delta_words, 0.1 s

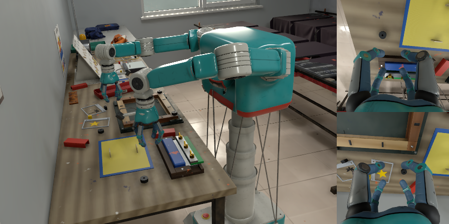R -295 528 1368, 0 100 0, -46 0 -89, 51, tips 0 -32 123, 32 0 123, 0 32 123, -32 0 123. L -102 531 955, -1 100 -1, -89 0 45, 50, tips 0 32 123, 32 0 123, 0 -32 123, -32 0 123. Base. Camera 672, -3 41 91, 100 6 0

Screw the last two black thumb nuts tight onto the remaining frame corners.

R left 1 near 2 tipaway 0 open 1t500500499i500500500m500499499r500500500 L left 1 down 1 near 1 tipaway 0 close 1t500500500i499500500m500500500r499500500 B542497554
